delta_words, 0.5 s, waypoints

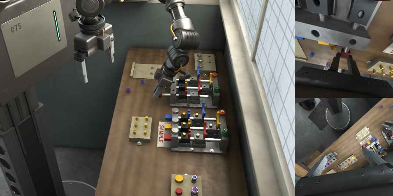R -143 559 824, 0 100 0, 53 0 85, 110. L 39 917 1161, -39 92 3, -8 0 -100, 24. Base. Camera 964, 0 63 78, 100 0 0

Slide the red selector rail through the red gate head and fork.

R right 0 tipaway 0 L right 36 down 1 near 3 tipright 1 close 23 B500500500
